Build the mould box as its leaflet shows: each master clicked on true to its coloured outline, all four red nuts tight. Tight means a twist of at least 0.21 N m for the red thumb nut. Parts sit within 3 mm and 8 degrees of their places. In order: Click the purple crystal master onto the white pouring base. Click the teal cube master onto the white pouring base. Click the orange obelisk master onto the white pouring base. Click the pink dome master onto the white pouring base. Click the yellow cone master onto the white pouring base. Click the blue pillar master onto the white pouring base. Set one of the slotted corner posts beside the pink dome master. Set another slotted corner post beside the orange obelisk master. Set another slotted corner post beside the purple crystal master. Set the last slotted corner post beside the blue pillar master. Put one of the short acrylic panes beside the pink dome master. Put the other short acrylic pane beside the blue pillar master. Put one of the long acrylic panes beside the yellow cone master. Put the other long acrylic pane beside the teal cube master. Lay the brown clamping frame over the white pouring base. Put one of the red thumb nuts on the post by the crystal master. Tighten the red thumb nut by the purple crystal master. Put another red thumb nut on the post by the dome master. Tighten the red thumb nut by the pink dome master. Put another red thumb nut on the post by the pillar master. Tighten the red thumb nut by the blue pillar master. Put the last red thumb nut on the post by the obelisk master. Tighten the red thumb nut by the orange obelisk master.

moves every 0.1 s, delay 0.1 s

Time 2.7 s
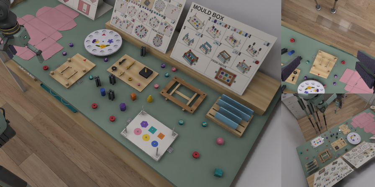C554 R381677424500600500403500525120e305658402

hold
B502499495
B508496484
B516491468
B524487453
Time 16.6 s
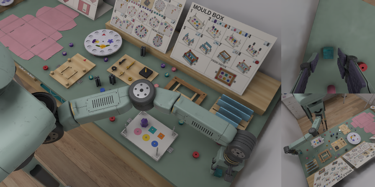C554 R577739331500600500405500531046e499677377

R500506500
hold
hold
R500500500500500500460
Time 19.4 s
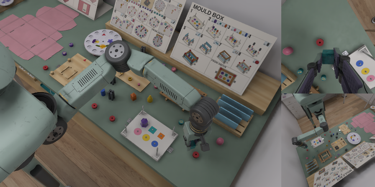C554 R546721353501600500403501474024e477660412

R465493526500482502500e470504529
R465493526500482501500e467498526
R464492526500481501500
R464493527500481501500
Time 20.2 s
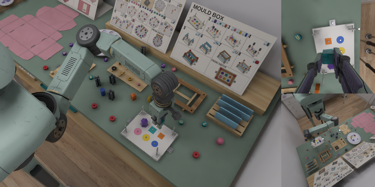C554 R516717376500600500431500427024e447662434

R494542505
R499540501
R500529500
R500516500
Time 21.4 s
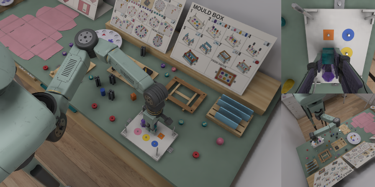C554 R511739379500600500438500421024e443671438

R500511500
R500511500
R500511500500500500500
hold
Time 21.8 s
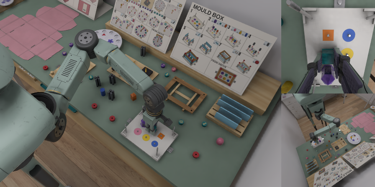C554 R511740379500600500438500421024e443672439

hold
R500504500
R500499500
R500497500
hold
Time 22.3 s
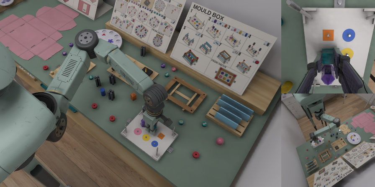C554 R511740379500600500438500421024e443671439

hold
R500499500
R500500500500500500510
R500500500500500500508
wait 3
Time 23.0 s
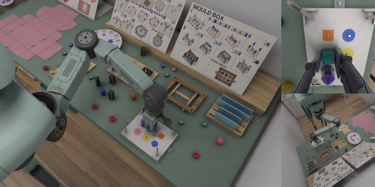C554 R511740379500600500438500421033e443671439

hold
R500488500
R500474500
R500463500
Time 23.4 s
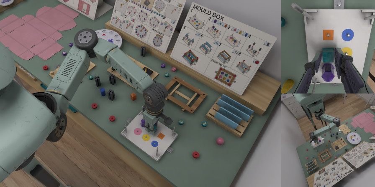C554 R511737379500600500438500421033e443670438

R499459503500500500509
R491465518500503500500
R483474534500506500500
R477487544500507501500
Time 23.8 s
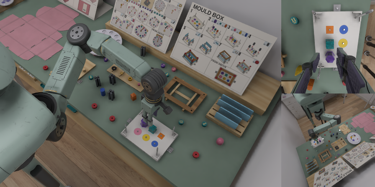C554 R508721384500600500436500423042e438664438

R476495548500507501500
R476500549500507500500
R475502549500507500500e457516507
R475505550501507501500e460517505
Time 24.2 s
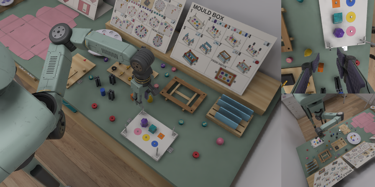C554 R498719404501600499428500430042e419667443

R477508547501507501500
R482513536501507500500
R487517525500507500500
R494520513
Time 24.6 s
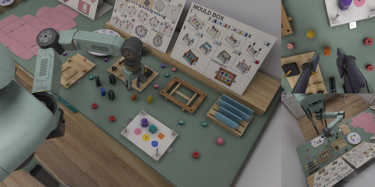C554 R488723422501600500421500438042e403674444

R498520505
R500512500
R500504499501500500500
hold
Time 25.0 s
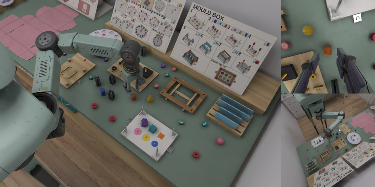C554 R488729424500600499420500440042e400679444

hold
R500509500
R500519500
R500524500500501500500
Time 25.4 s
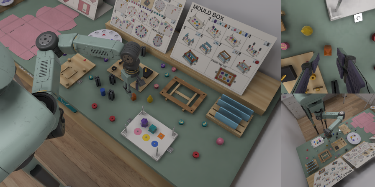C554 R487732424500600500420500440042e400679444

R501522499
R501517499
R500512500
R500506500
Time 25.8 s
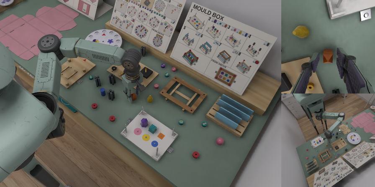C554 R488740424500600500419500441042e400683445

R500502500
hold
R500500500500500500460
hold
hold
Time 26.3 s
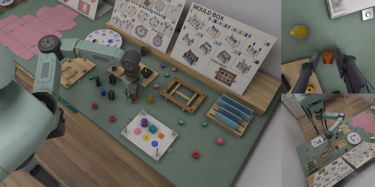C554 R488741424500600500419500441041e400684445

hold
hold
hold
hold
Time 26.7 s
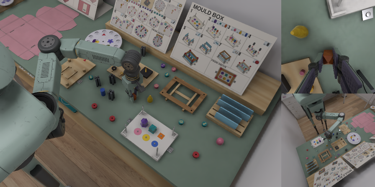C554 R488741424500600500419500441021e400684445

hold
hold
hold
R500488500
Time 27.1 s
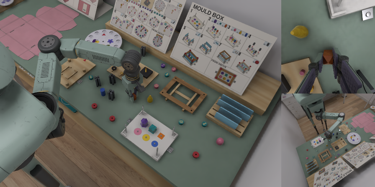C554 R488741424500600500419500441020e400684445

R500475500
R500468500
R500467500
R500467500
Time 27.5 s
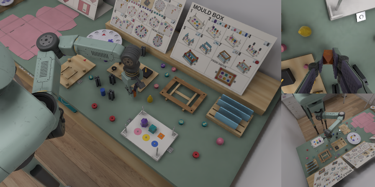C554 R488733424500600500419500441020e400680444

R501468497
R509471485500497500500
R518477471500495500500
R524486462500494500500
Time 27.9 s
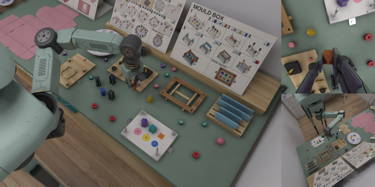C554 R489719421500600500420500439020e403672444

R526494458500494500500
R526499457499494500500
R527500456499494500500
R527500457500494500500
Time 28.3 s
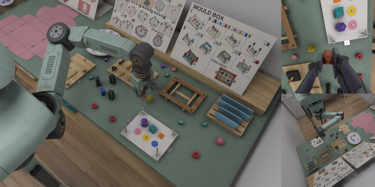C554 R500715404500600500426500433020e419665442

R526500458500494499500e543493489
R526501457499494499500
R526504457499494499500
R525511461500494500500
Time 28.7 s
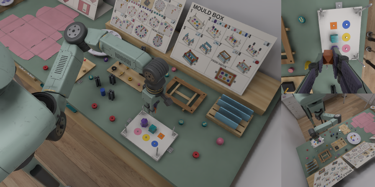C554 R511715386500600500433500426020e438662437

R522519465500494500500
R513527480
R504533493
R500531500
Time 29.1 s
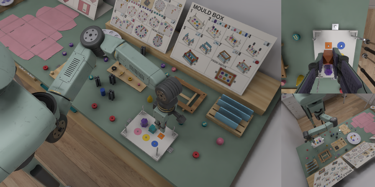C554 R520723372499600501438500421020e453662431

R499525501
R500516500
R500510500
R500504500
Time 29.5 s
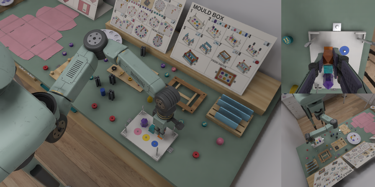C554 R520734371499600500438500421020e454667432

hold
hold
R500503500
R500506500
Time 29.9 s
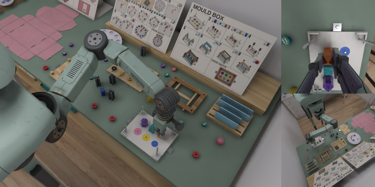C554 R520735371500600500438500421020e454667433

R499509499
R499509500
R500510500
R500510500
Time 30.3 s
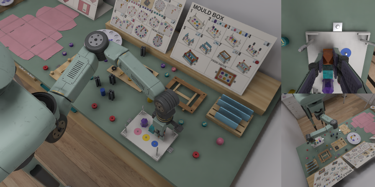C554 R520738371500600500438500421020e455669433

R500511500
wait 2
R500504500
R500498500
R500497500
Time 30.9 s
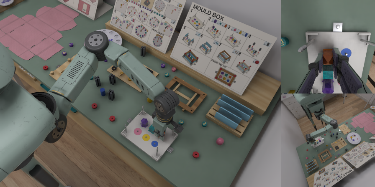C554 R520738371500600500438500421020e455669433

hold
hold
R500499500
R500500500500500500510
R500500500500500500508
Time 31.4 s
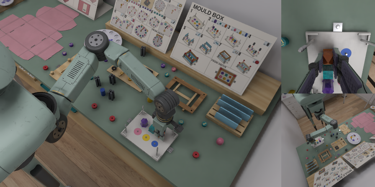C554 R520738371500600500438500421020e455669433

hold
hold
hold
hold
R500488500
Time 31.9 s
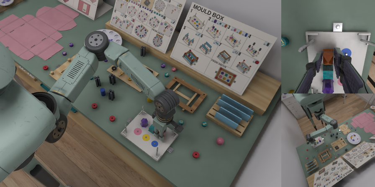C554 R520738371500600500438500421028e455669433

R500475500
R499468500
R500468500
R500468500
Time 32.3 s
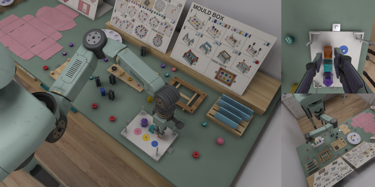C554 R520730371500600500438500421028e453665432

R503469500500500500522
R519477498
R537485496
R547498495
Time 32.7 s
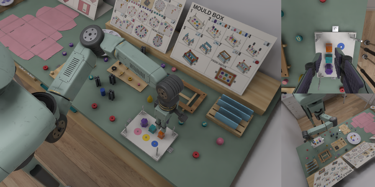C554 R523717371500600500438500421034e454659430

R550507496
R549512496
R548513496
R548513495
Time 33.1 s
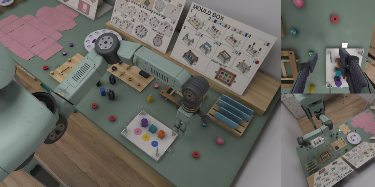C554 R544718369499600500438499421050e470662420

R549513495
R550513495
R550515496
R549516496
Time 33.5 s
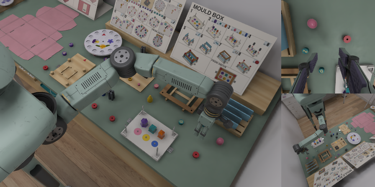C554 R564723367499600499438499421050e484668407

R547518496
R536520497
R523520498
R512513500
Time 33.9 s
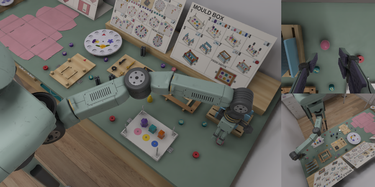C554 R583730366498600499438498421050e496675388

hold
hold
hold
R500509500
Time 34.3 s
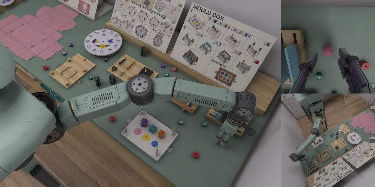C554 R586733366500600500438500421050e498677384

R500516500
R499520500
R499519500
R499516500
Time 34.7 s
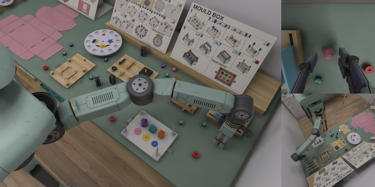C554 R586739366500600500438500421050e498680385

R499512501
R500506501
hold
hold
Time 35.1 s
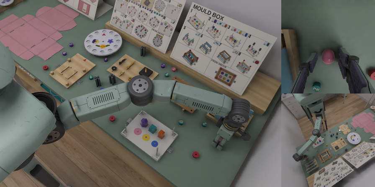C554 R585744366500600500438500421050e497682387

R500500500500500500460
R500500500500500500460
R500500500500500500460
R500500500500500500460
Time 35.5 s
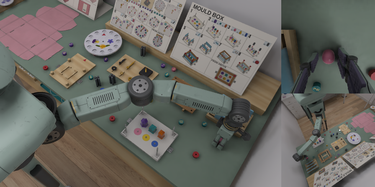C554 R585744366500600500438500421043e497682386

R500500500500500500465
hold
hold
hold
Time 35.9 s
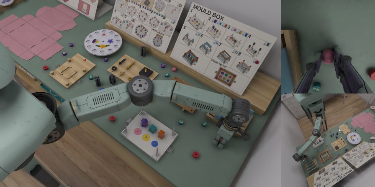C554 R585744366500600500438500421028e497682386

hold
hold
R500487500
R500474500
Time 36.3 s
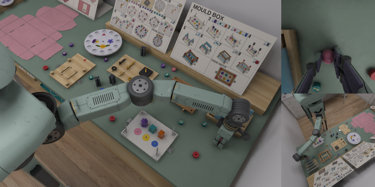C554 R585744366500600500438500421028e497682386

R500463500
R497461500500501500500
R481463502500506500500
R463470505500510500500
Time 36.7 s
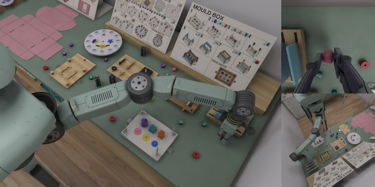C554 R585730366500600500438500422028e497675385

R451481507500512501500
R446489507499513501500
R444493507499514502500
R443494508499514502500
